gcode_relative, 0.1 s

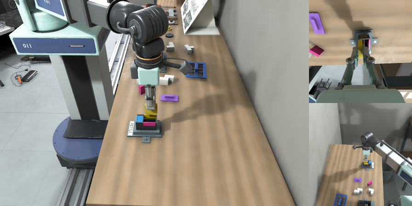R 483 450 103, 0 0 -100, 100 -1 0, 11. Camera 986 490 531, -76 -4 -65, -4 100 -2

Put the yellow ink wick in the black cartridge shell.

G91 G1 X0.4 Y-0.8 Z-0.3 A0.0 B0.0 C0.0 S9.5
